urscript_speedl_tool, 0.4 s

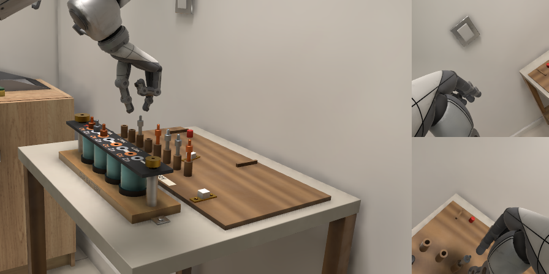R -134 234 1013, 2 100 0, 81 -2 58, 11, tips 15 31 134, 16 70 136, 7 47 80, -11 44 71. L -365 38 1231, 0 100 0, -81 0 -59, 104, tips 9 10 133, 25 -112 135, 6 -113 135, -11 -113 131. Base. Camera 343, 2 28 96, 100 -7 0

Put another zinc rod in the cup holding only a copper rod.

speedl(in_tool([0.003, 0.005, 0.003, -0.02, 0.00, 0.00]), a=5) # right
rq_move(229) # right
set_thumb([0.000, 0.000, 0.000]) # right
set_index([0.000, 0.000, 0.000]) # right
set_middle([0.000, 0.000, 0.000]) # right
set_ring([0.000, 0.000, 0.000]) # right
speedl(in_tool([0.001, 0.001, -0.001, 0.00, 0.00, 0.00]), a=5) # left
rq_move(0) # left
set_thumb([0.000, 0.000, 0.000]) # left
set_index([0.000, 0.000, 0.000]) # left
set_middle([0.000, 0.000, 0.000]) # left
set_ring([0.000, 0.000, 0.000]) # left
set_base([0.000, 0.000, 0.000])
